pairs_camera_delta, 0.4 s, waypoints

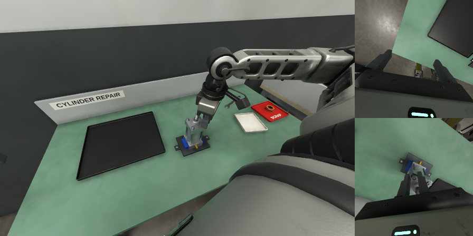R 105 17 432, 0 71 71, -49 62 -62, 20. L -409 104 211, 0 71 71, 84 -38 39, 110. Base. Head -33 45. Camera 475, 0 -71 -71

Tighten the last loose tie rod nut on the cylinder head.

R: position x=+0 y=-3 z=+3 rotation rx=+0.0 ry=-37.1 rz=-37.0 | base forward=+0 left=+0 turn_left=+0.0 | head pan=+0.1 tilt=+0.0
